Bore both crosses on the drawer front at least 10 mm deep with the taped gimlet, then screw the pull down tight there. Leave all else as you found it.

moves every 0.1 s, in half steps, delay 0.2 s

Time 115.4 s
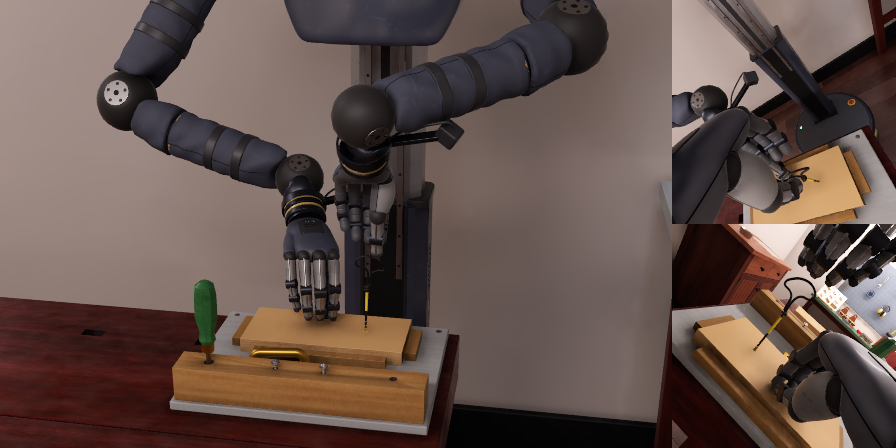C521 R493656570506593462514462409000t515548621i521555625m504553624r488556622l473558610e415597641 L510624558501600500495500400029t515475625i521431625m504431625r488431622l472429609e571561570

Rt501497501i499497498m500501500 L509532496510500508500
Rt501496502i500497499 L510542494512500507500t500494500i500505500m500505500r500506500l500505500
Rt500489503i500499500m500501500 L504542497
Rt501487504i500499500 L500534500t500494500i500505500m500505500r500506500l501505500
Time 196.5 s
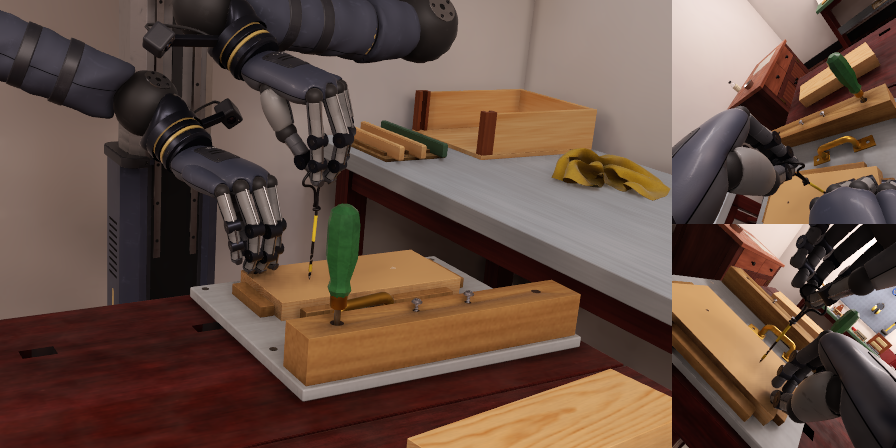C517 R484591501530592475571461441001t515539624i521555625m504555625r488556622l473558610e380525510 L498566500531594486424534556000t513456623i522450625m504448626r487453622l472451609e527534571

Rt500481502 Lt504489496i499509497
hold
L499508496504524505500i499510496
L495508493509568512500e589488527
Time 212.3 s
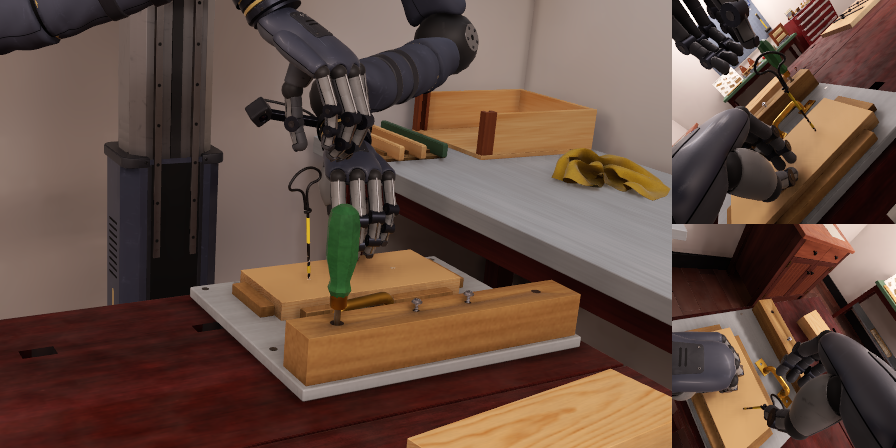C517 R498559503500600499593500464033t515523624i521570626m504571625r487571622l472574609e399535514 L506591514506592462484538591003t515462624i521444625m504444625r487444621l472442609e541545623

R489502493502388499500t499500500i499500500m500499500e528458454
R491500493503386501500t499497501i500502500e555468463
R495500491503386501500 Lt501514503
R496502489502386499500
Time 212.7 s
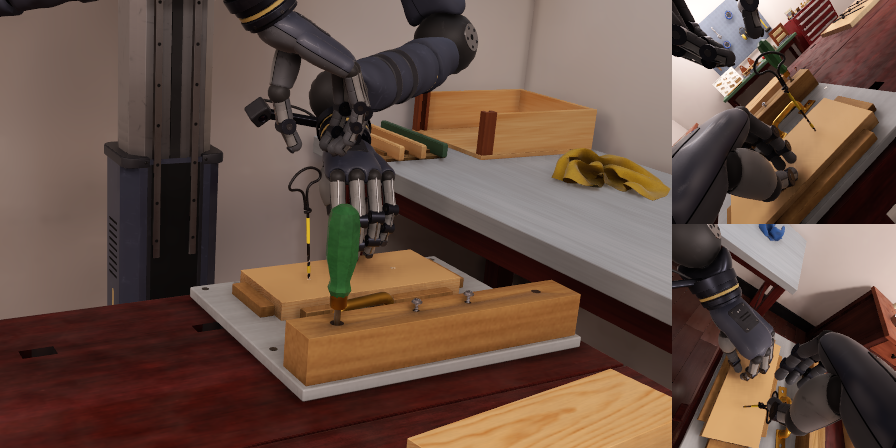C517 R495558503500600499590501544022t516530623i521566625m504569625r488570622l472572609e398523502 L506591514507592462484538591002t515462624i521444625m504444625r487444621l472442609e541545623

R496502489500386500500t500499500
R498502488501394502500
R498500490501434502500
R501500496501476502500
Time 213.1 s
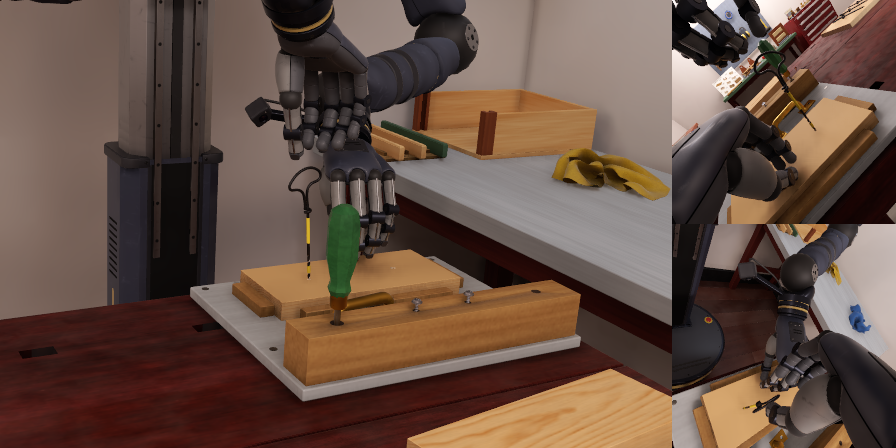C517 R494558501501600500526500596029t515525625i521569625m504569625r488570622l472572609e416517496 L506591514507592462484538591002t515462624i521444625m504444625r487444621l472442609e541545623

Lt500514503
hold
hold
hold
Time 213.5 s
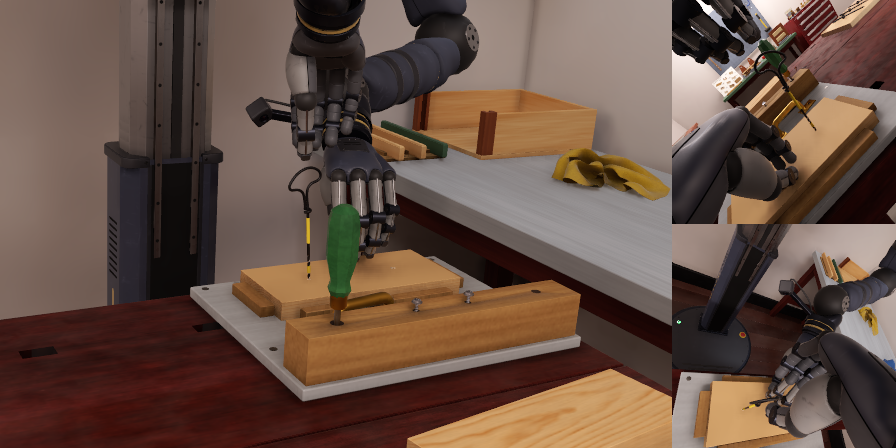C517 R494558500500600500497500600029t515525624i521569625m504569625r488570622l472572609e423513495 L506591514506592462484538591002t515461624i521444625m504444625r487444621l472442609e541545623

R503504497
R503504497 Lt500514503
hold
hold
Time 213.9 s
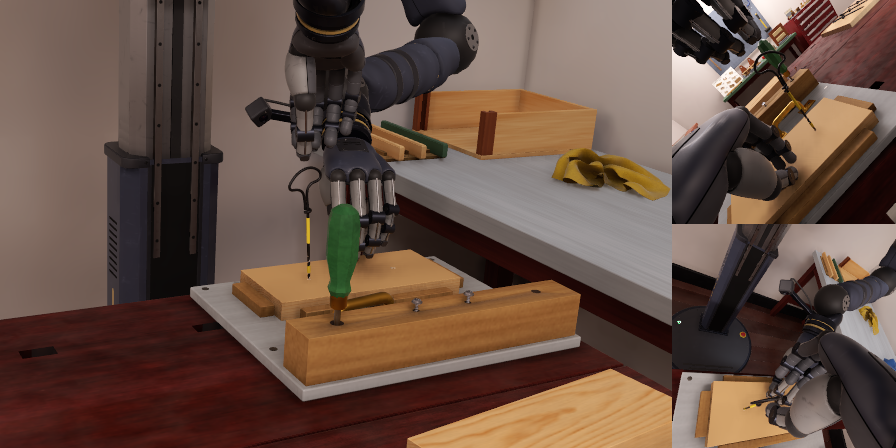C517 R494558500500600500497500600029t515525624i521569625m504569625r488570622l472572609e424514495 L506591514506592462484538591002t515461624i521444625m504444625r487444621l472442609e541545623

R499526492503476490500
R497550486507456483500t500505500i500497500m500496500r500496500l500496500
R498554490504468488500i500490500m500495500r500495500l500495500 Lt500514503
R503542497501488496500t500505500i500497500m500495500r500495500l500495500
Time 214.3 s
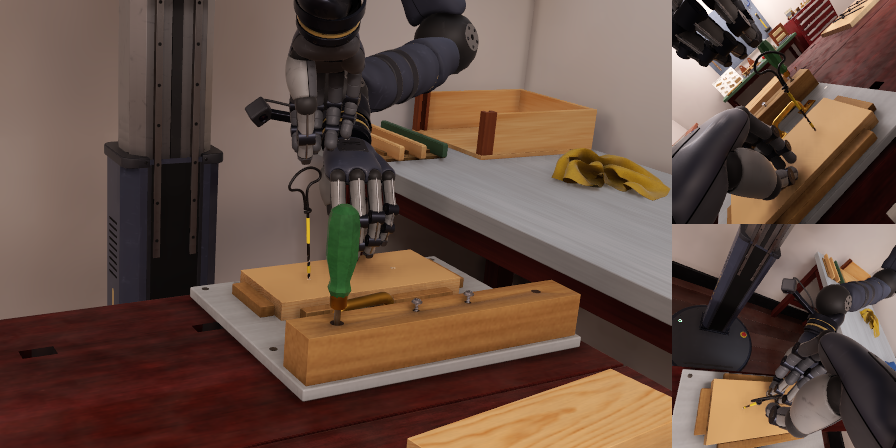C517 R494560499503600501491499600029t515525624i521569625m504569625r488570622l472572609e424514495 L506591514507592462484538591002t515461624i521444625m504444625r487444621l472442609e541545623

R502528499t500505500i500496500m500495500r500495500l500494500
R502516499t500504500i500496500m500495500r500495500l500494500
R501508497500502500500t500504500i500496500m500495500r500495500l500494500
Rt500505500i500496500m500495500r500495500l500494500 Lt500514502
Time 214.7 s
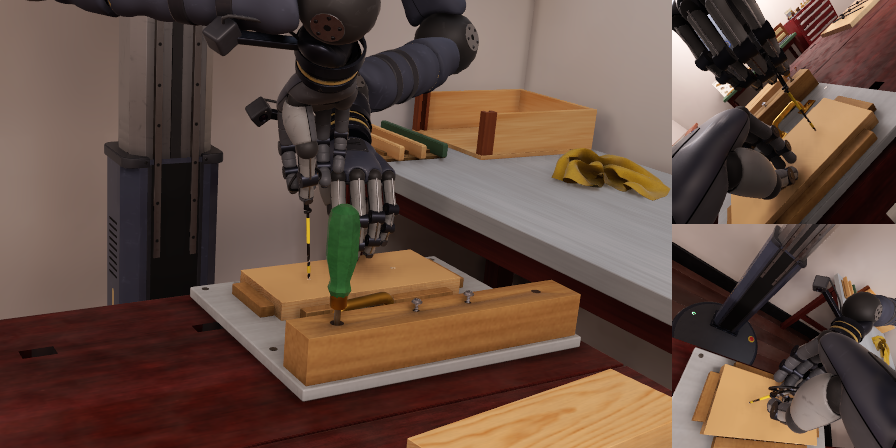C517 R494570498508600504476499597018t515530624i521563625m504563625r488564622l472566610e427516497 L506591514506592462484538591002t515461625i521444625m504444625r487444621l472442609e541545623

R501500497502504499500t500505500i500496500m500495500r500495500l500494500
Rt500505500i500496500m500495500r500495500l500494500
R500500500500504500500t500505500i500495500m500495500r500495500l501495500
R500502500500504500500t500505500i500495500m500495500r500495500
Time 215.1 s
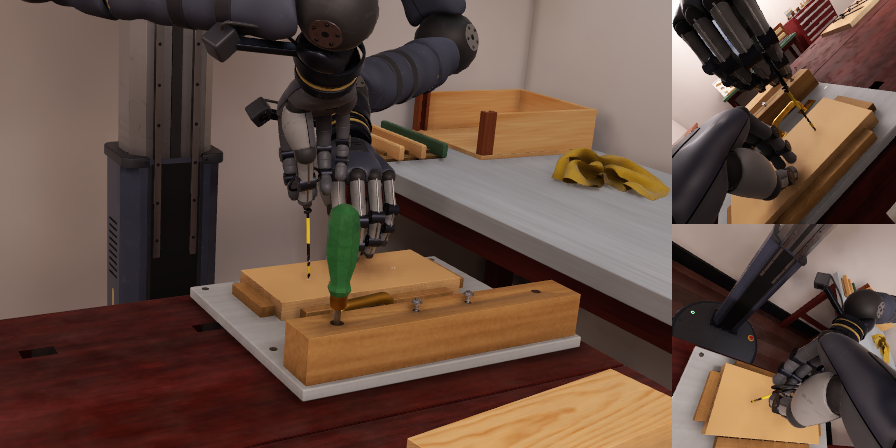C517 R494570498508600504477498597006t515536625i521558625m504557625r487557622l472558610e427516497 L506591514506592462484538591002t515461624i521444625m504444625r487444621l472442609e541545623

R499504498501504502500t500503500i500495500m500499500
R502508499501512502500t501506498i500499499m500499499r500496500l500497500
R504510501502548506500t501512495i499496498m500497498
R504510501502588510500t501514494i499496497m500496498
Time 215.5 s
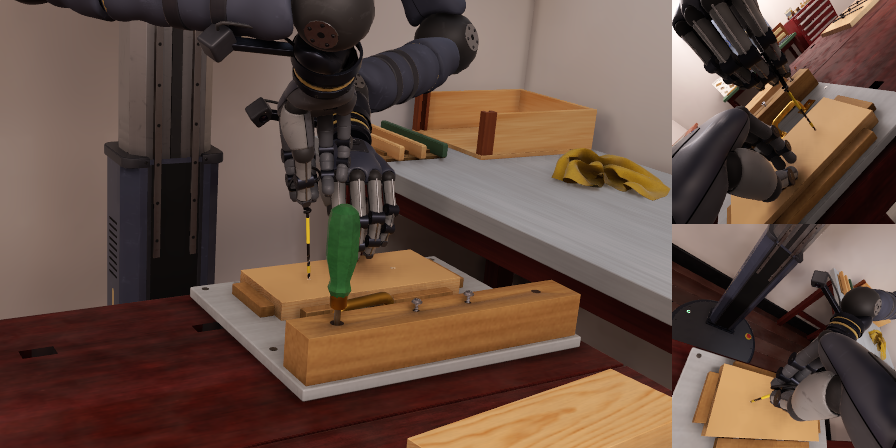C517 R494571498508600504480498598000t515540625i521552626m504553626r487552622l473553610e426517497 L506591514507592462484538591002t515461624i521444625m504444625r487444621l472442609e541545623

R503506503500608511500t501514494i499494497m500496498e417530513
R502502506499612509500t502513494i500494497m501495497 Lt500513503
R503502508500612506500t503514494i500493497m501494497
R505502507501612504500t504516492i500492496
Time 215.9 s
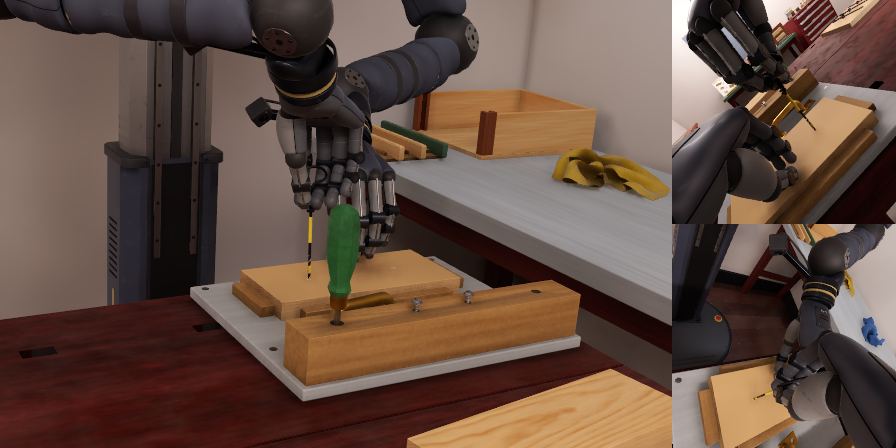C517 R495572499503600501534498594000t515546622i520551624m504552625r487549622l472550610e415521499 L506591514506592462484538591002t515461624i521444625m504444625r487444621l472442609e541545623

R505500509501610502500t504517492m500494497
R505500507500608500500t504518491
R506500506501606497500m500494497e468546558
R508500505499606498500t504517492e495558574
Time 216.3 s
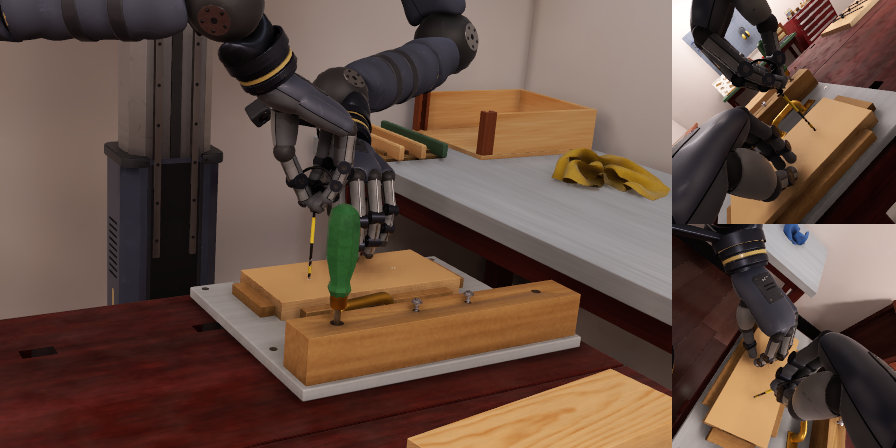C517 R495572500499600499592501538000t514548622i522550624m504552625r487549622l473550610e398527506 L506591514507592462484538591002t515461624i521444625m504444625r487444621l472442609e541545623

R510500505500610500500i498491496
R511500502500612500500
R510500498500614500500
R509502497498614501500e588544579
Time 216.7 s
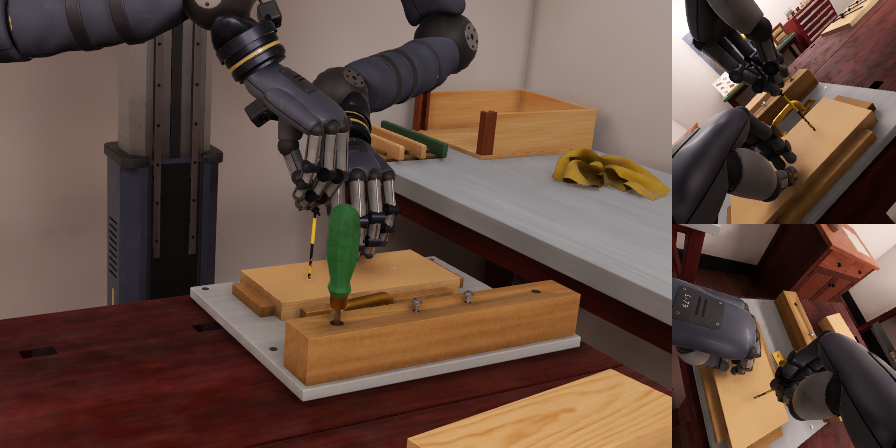C517 R496572502500600500592500461000t513548621i522551624m504552625r487549622l473550610e396539521 L506591514507592462484538591002t515461624i521444625m504444625r487444621l472442609e541545623

R509502497499614503500e598524554
R509500495499610503500t504514493i499492496m501494497e606510545
R507500495499572503500t502506498i499496499m500497499
R504500499499524503500t500499500i500501500m500501500
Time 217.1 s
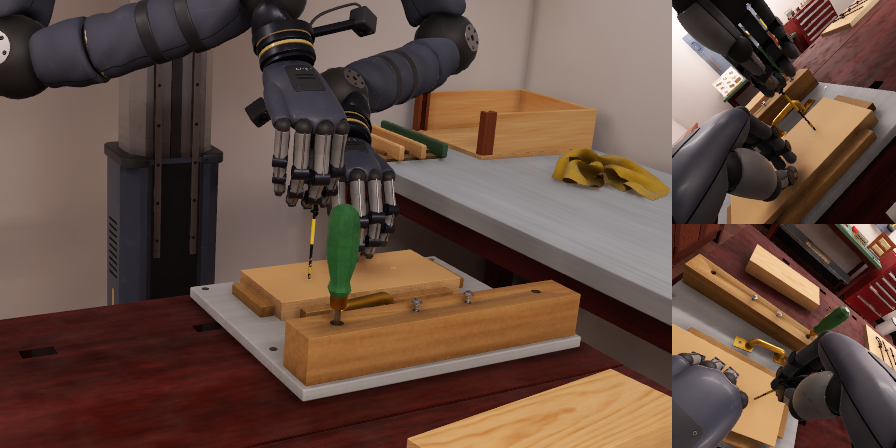C517 R498572502501600501533500406000t513548621i521552624m504553625r487549622l473550610e412548537 L506591514507592462484538591001t515461624i521444625m504444625r487444621l472442609e541545623

R499494498498496501500t500498500i500502500m500502500r500502500l500502500
R497488499500486500500t500497500i500503500m500503500r500504500l500504500
R498474501500476500500t500496500i500504500m500503500r500505500l500505500
R498460501500464500500t501486501i500512500m500511499r500516500l499515500
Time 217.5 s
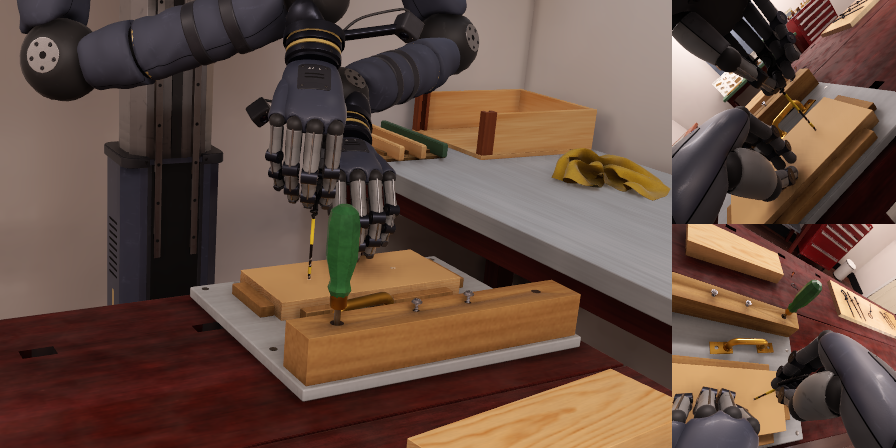C517 R498572502500600500504500400000t512547622i521553624m503555625r487549622l473551610e421548541 L506591514506592462484538591002t516461624i521444625m504444625r487444621l472442609e541545623

R500450500500456500500t502475502i500520500m500519499r500519500l499521500
R497448499500452500500t502486502i500510501m501509498r500510500l500506500
R495468498500432500500t501492502i500504501m501503500r500506500l501506499e447480447
R493490498501404502500i500497500m501496500
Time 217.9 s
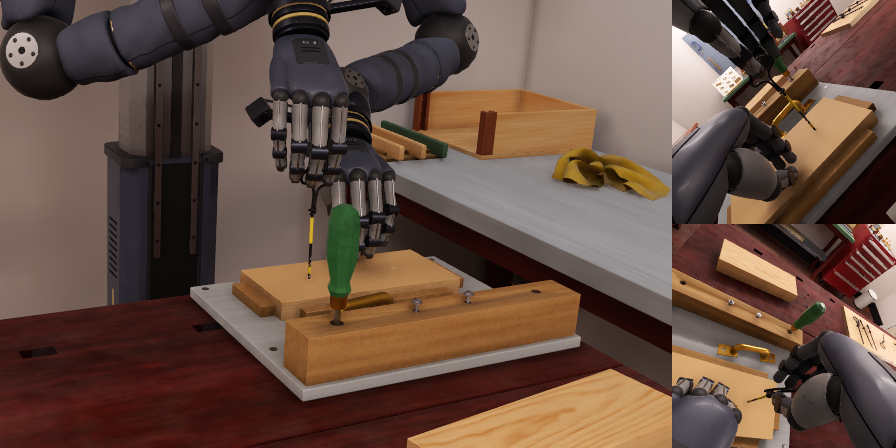C517 R498564502500600500528500404018t513533623i521566625m503567625r487564622l472565610e417547536 L506591514506592462484538591002t515461624i521444625m504444625r487444621l472442609e541545623

R490502497501388502500t501499500
R490502495502386499500m500498500
R491502493502386499500 Lt500513504
R495502491502386499500
